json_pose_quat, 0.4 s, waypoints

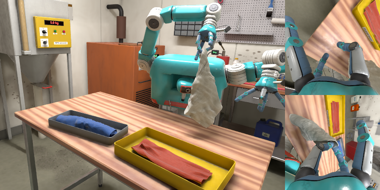R 330 112 388, 59 -5 -81, 33 -90 30, 0, tips 0 -4 123, 75 0 122, 0 5 123, -76 0 122. L 380 373 183, 37 -10 -92, 89 -25 39, 34, tips 0 24 123, 96 0 109, 0 -24 123, -96 0 108. Base. Camera 1304 235 450, -89 -37 -28, -39 92 4
{"right": {"position": [0.330, 0.112, 0.388], "rotation": [0.095, 0.928, 0.208, 0.294], "gripper": 0.000, "thumb": [0.000, -0.004, 0.123], "index": [0.075, 0.000, 0.122], "middle": [0.000, 0.005, 0.123], "ring": [-0.076, 0.000, 0.122]}, "left": {"position": [0.380, 0.373, 0.183], "rotation": [0.156, 0.782, 0.591, 0.121], "gripper": 0.034, "thumb": [0.000, 0.024, 0.123], "index": [0.096, 0.000, 0.109], "middle": [0.000, -0.024, 0.123], "ring": [-0.096, 0.000, 0.108]}, "base": [0.000, 0.000, 0.000]}

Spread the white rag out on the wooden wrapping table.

{"right": {"position": [0.335, 0.061, 0.336], "rotation": [0.099, 0.925, 0.207, 0.302], "thumb": [0.000, 0.018, 0.105], "middle": [0.000, -0.027, 0.094], "ring": [-0.075, 0.000, 0.122]}, "left": {"position": [0.380, 0.374, 0.183], "middle": [0.000, -0.023, 0.123], "ring": [-0.097, 0.000, 0.108]}, "base": [-0.001, 0.000, 0.000]}
